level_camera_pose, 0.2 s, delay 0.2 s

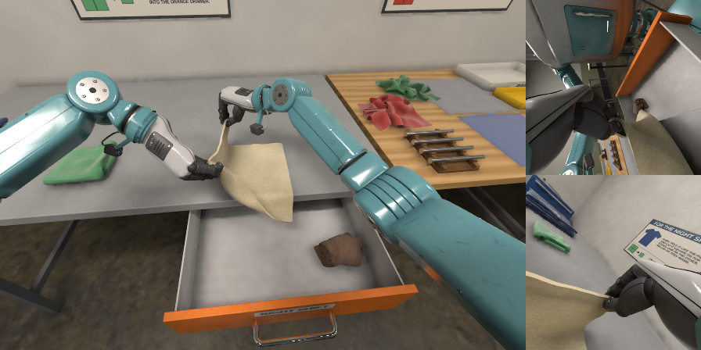R -102 337 537, -39 87 29, -70 -49 52, 0, tips 15 38 124, 21 49 125, 4 45 125. L -97 321 326, 60 69 41, -56 0 83, 0, tips 17 -42 124, 22 -50 126, 4 -43 123. Base. Head -6 46. Camera 1265, 0 72 70, 100 0 0
R474584384461587529430451552000t500500500i500500500m500500500 L476580331560569541444500583000t500500500i500500500m500500500 B500500500 E500500

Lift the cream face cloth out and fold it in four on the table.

R468592384461587531432450554000t505538479i497474485m501488493 L469587331561567542443500582000t504463479i495527485m502510493
